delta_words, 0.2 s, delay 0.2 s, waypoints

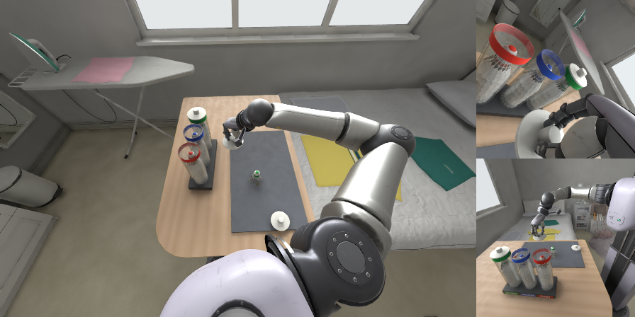R -23 465 384, 0 100 0, -73 0 68, 19, tips 12 22 105, 20 52 106, 5 55 105, -8 34 53. Base. Head -21 57. Camera 735, 0 84 54, 100 0 0

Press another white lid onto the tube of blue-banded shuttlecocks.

R left 100 up 40 away 40 cw 8 close 15t500504499i499497499m500499500r500500500 B500500500 E502499
